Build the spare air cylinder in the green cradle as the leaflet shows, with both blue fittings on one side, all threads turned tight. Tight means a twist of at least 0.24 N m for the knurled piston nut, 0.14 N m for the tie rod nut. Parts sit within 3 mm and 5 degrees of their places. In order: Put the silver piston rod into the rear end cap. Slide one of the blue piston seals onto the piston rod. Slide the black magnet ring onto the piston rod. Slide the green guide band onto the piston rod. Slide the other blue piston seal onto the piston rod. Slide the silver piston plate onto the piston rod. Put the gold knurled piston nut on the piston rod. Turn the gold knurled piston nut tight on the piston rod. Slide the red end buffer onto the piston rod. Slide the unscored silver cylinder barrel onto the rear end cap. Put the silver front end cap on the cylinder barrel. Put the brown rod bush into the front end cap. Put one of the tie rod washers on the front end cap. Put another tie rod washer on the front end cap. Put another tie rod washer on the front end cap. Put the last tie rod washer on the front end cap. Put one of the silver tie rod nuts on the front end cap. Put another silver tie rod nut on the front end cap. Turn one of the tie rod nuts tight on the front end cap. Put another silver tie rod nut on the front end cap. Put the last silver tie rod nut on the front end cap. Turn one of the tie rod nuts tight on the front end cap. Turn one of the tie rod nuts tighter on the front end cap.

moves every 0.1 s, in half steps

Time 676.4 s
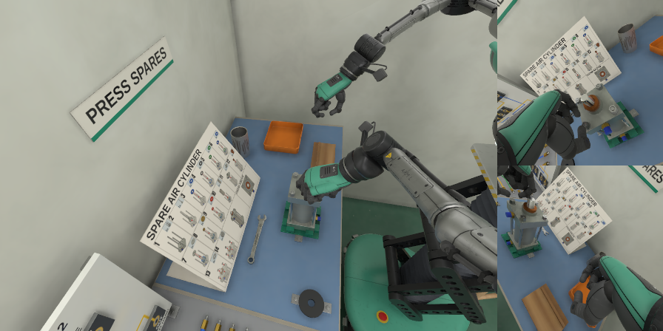C549 R551626411500600500401500484008t518531607i518563608m507544574r490540566l479539559e649559452 L531635336499600500597501477009t518470606i518436608m507456574r490460566l479461560e555556250

hold
hold
L502500499500498500500
L501502497500490500500
L502504499500480500500
L502508499500470500500
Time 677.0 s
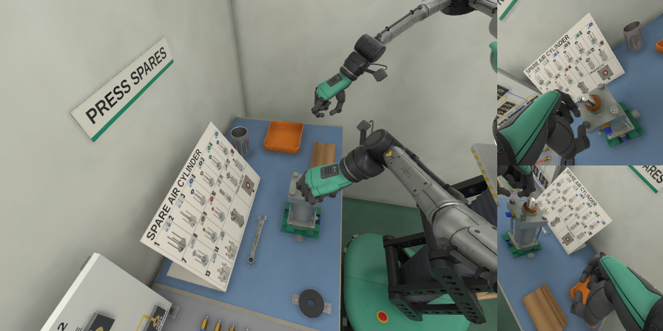C549 R551626411500600500401500484008t518531607i518563608m507544574r490540566l479539559e649559452 L531635336500600500599500485008t518469607i518436608m507456574r490460566l479461560e555556251

L502510499500466500500e490504534
L502510499500464500500
L504510498500462500500
L504510498499462498500
L504508498499464498500
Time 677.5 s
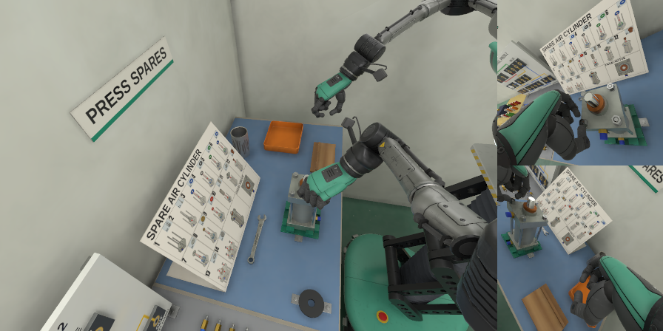C549 R551626411500600500401500484008t518531607i518563608m507544574r490540566l479539559e649559452 L532638336500600500598500519008t518469607i518436608m507456574r490460566l479461560e552559260

L502508499500470500500
L502506499498476501500t500498500i500503500
Lt500496500i501505500
Lt500496500i501505500
Lt500498500i501505500
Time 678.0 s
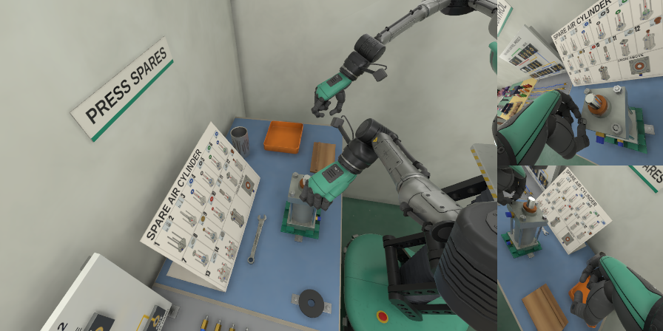C549 R551626411500600500401500484008t518531607i518563608m507544574r490540566l479539559e649559452 L533639336500600500593500536003t518467607i519441608m507456574r490460566l479461560e552561265

L499500498t500502500i500503500
Lt501493495i501508495m500500499r500500499l500500499
L500500500500502500500t502483490i503516489m500500497r500500497l500500497
L500500500500508500500t503476484i505520484
L500498500500516500500t503477485m500500497r500500497l501500497e502488486
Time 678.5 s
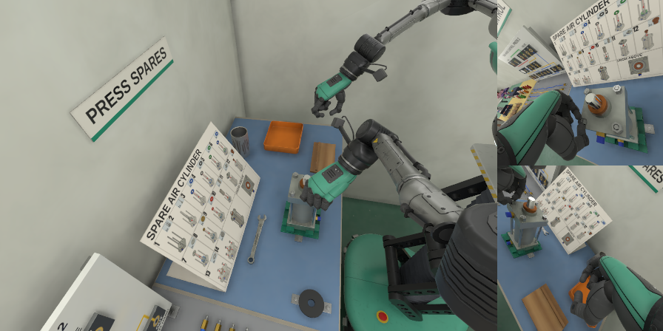C549 R551626411500600500401500484008t518531607i518563608m507544574r490540566l479539559e649559452 L533639335500600500594500533002t518466606i519443608m507456571r490460564l479461558e552561264

L498498501500530500500t503476485i505522484m500500497r500500497
L498500501500540500500m500500497l501499498
L498500501500544500500t502476484m500500497r500500497l500500498
L498500501502546499500e510488462
L499500503502542499500i506523482m500500497r500499497l500500498
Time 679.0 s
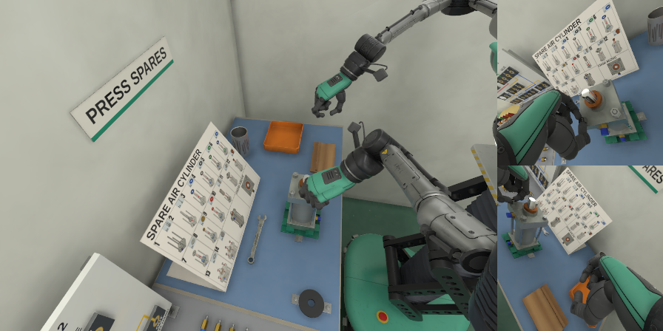C549 R551626410500600500401500484008t518531607i518563608m507544574r490540566l479539559e649560452 L532639335500600500600500499001t521465607i518442609m507456567r490460560l479460554e553558255

L500500504500536500500
L500500504500524500500t499477483m500500497r500499498l500499498
Lt499482489i504519487
Lt499493497i501507497m500500501r500500501l501500500
L501502506t501501500i500499500l500501501
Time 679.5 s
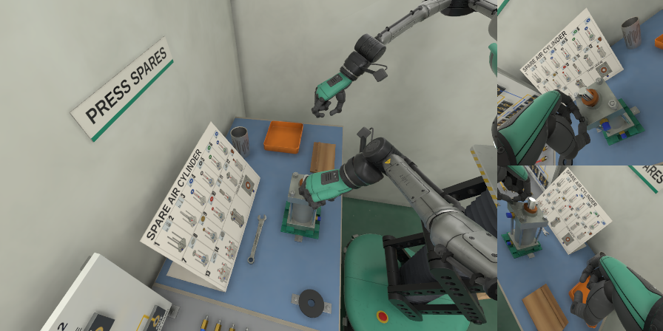C549 R551626410500600500401500484008t518531607i518563608m507544574r490540566l479539559e649560452 L532639335500600500598500481001t521465607i518442609m507456564r490459557l478460552e555558251

Lt501502500
Lt501503500i500498500
Lt501503501i500498500
Lt501505501i500496499
Lt500503500i499496499
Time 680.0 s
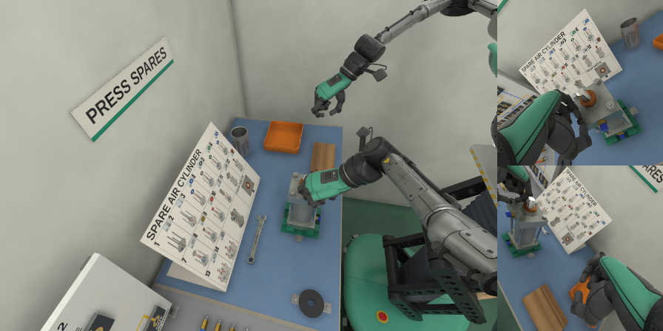C549 R551626411500600500401500484008t518531607i518563608m507544574r490540566l479539559e649560452 L532639336500600500598500481007t521470607i518439609m507456565r490459559l478460553e555558251

Lt499500499m500500502r500501501l501500502
Lt498498499i500499500m500501505r500501503l501500503
Lt497498500m500500506r500502503l501500503
Lm500500506r500500502l500500504
Lt498500500r500500502
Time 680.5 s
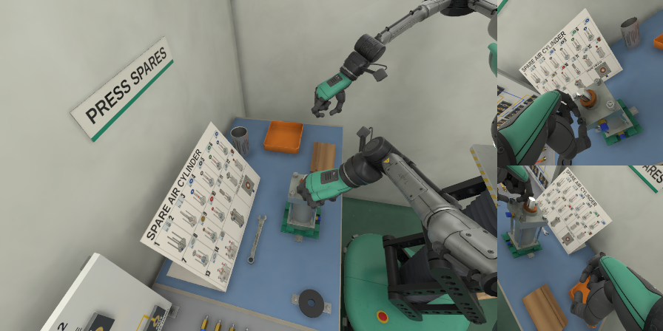C549 R551626411500600500401500484008t518531607i518563608m507544574r490540566l479539559e649560452 L532639336500600500598500481008t519469607i518436608m507456572r490461562l479461557e555558251

Li500501499r500500502
Lr500500502l500500501
L500498500500498500500m499500501r500500502
L500500500500486500500
L500504500500472500500r500499501l501500501
L502504499498452501500r500499501e488508544
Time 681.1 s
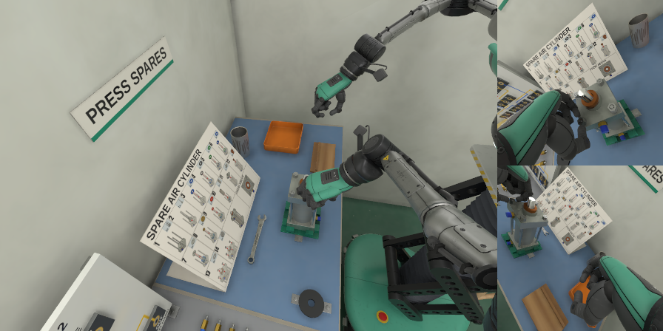C549 R551626411500600500401500484008t518531607i518563608m507544574r490540566l479539559e649560452 L532639336500600500600500492008t518470607i518437608m506457574r490461565l479461559e554559254

L503502501500436500500
L501498502500434500500e489512559
R502504499 L504504498499444498500t500497500i500502500
L502498499498468501500t500495500i501505500
hold
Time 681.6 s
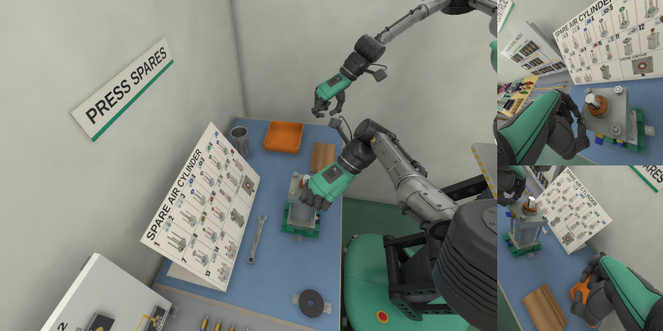C549 R551626411500600500401500484008t518531607i518563608m507544574r490540566l479539559e649559452 L533640336500600500591500540005t518468607i518438608m506457574r490460566l479461560e551562266

L500500500500498500500t500502499i500505500
Lt500502499i500505500
Li499500500
L500500500500504500500t501491496i502508495m500500499r500500499l500500498
L502500499500512500500t502482491i503515489m500500497r500500497
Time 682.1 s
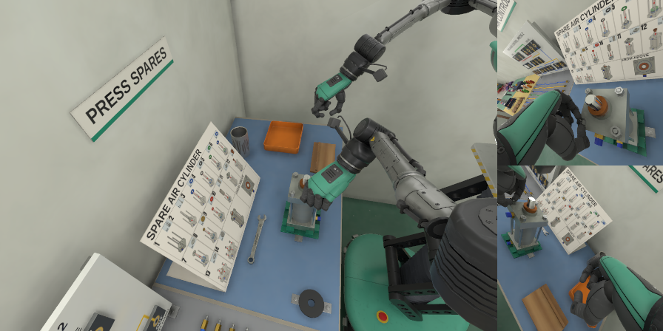C549 R551626411500600500401500484008t518531607i518563608m507544574r490540566l479539559e649559452 L532640336500600500591500540003t518468606i519443607m506457574r490460566l479461559e551562266

L500498500500522500500t503476486i505520485l500500497
L498498501500536500500t502478486m500500497r500500497
L498498501500548500500t502477486i504522484m501500497r500500497l501500498e506482463
L498500501500550500500t502477485m500500497l501499498
L498500501500544500500i505523483m500500497r500500497l501499498
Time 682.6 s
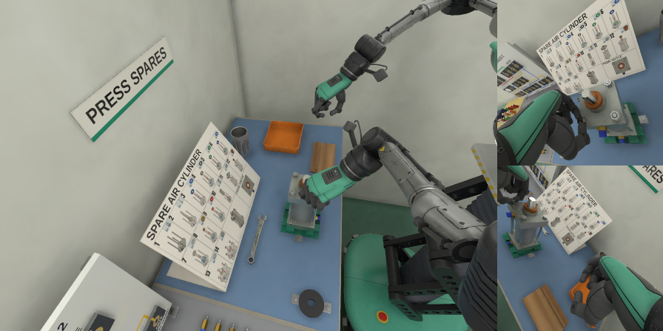C549 R551626410500600500401500484008t518531607i518563608m507544574r490540566l479539559e649559452 L532640335500600500600500507001t521466606i518442608m506456569r491460561l479460556e553559258

L498500501500528500500m500500497l500500498
Lt499477484i506523482m500500497r499500497l500500498
hold
Lm500499497r500499498l500499498
hold
